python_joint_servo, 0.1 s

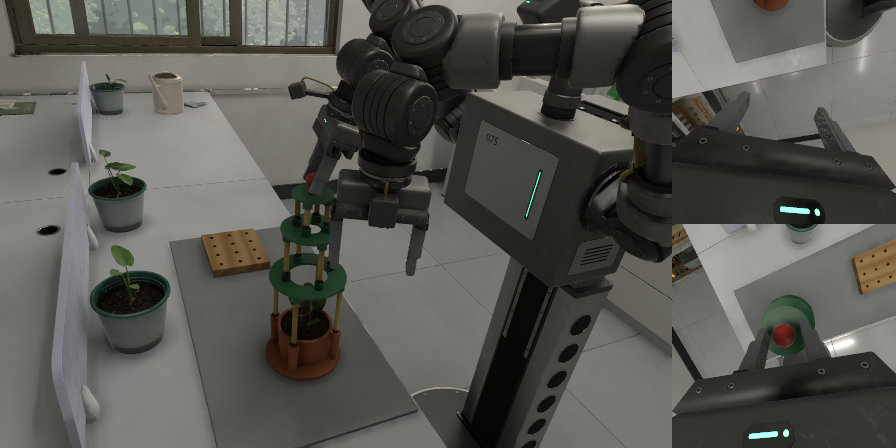R joints 140 3 -113 100 -68 26 14, 522 -48 417, 34 -6 -94, -16 -99 0, 44. L joints 141 16 -131 93 -65 47 44, 531 200 414, 0 0 -100, -90 43 0, 90. Torso joints 708. Base. Camera 814 666 773, -38 -78 -49, -92 39 8
right.servo_j([2.437, 0.051, -1.971, 1.738, -1.182, 0.461, 0.239])
right.gripper.move(0.044)
left.servo_j([2.464, 0.286, -2.282, 1.629, -1.142, 0.823, 0.765])
left.gripper.move(0.090)
torso.move(0.708)
base.move(0.000, 0.000, 0.000)

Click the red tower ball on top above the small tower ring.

right.servo_j([2.478, 0.055, -1.965, 1.697, -1.206, 0.516, 0.192])
left.servo_j([2.465, 0.287, -2.281, 1.632, -1.142, 0.822, 0.767])
